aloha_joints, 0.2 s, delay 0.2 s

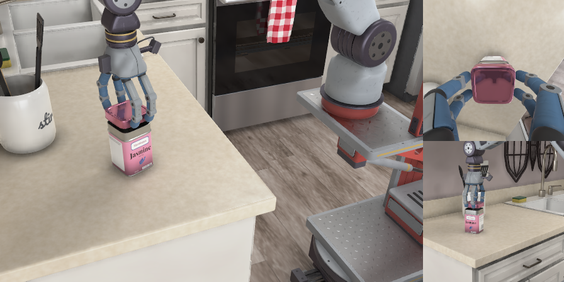R joints -6 38 75 0 67 -106, 924 64 142, 0 -1 -100, -38 93 -1, 76, tips 19 -47 147, 18 45 146, -18 45 146, -18 -47 146. Torso joints 428. Camera 1098 917 626, -33 -77 -55, -92 39 1
[-0.100, 0.658, 1.317, -0.006, 1.164, -1.858, 0.60, 0.019, -0.047, 0.147, 0.018, 0.045, 0.146, -0.018, 0.045, 0.146, -0.018, -0.047, 0.146, 0.428]

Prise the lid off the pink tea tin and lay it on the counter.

[-0.081, 0.556, 1.484, -0.006, 1.098, -1.877, 0.49, 0.019, -0.040, 0.147, 0.018, 0.032, 0.146, -0.018, 0.032, 0.146, -0.018, -0.031, 0.145, 0.428]
